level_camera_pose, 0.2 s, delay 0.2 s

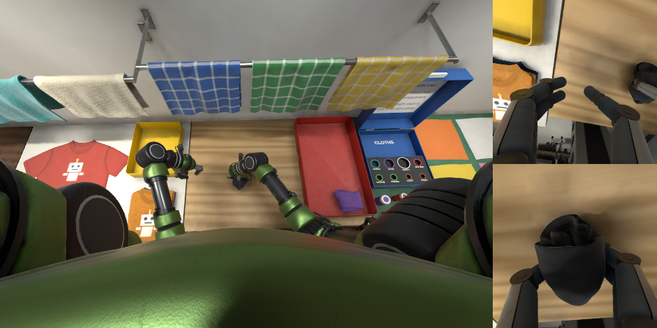R -32 924 282, 0 100 0, 100 0 0, 21, tips 0 -18 143, 12 20 145, -12 20 145. L -240 804 267, -1 100 0, 98 1 18, 26, tips 0 22 146, 12 -21 147, -12 -21 147. Base. Head 0 69. Camera 956, 0 93 36, 100 0 0
R492731321500600500600500500021t500500500i500500500m500500500 L440701317499600500598501518026t500500500i500500500m500500500 B500500500 E500500

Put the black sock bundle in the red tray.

R492727321500600500600500500004t500505499i500494499m500495499 L440701317499600500598501518027t500499500m500501500 E501499
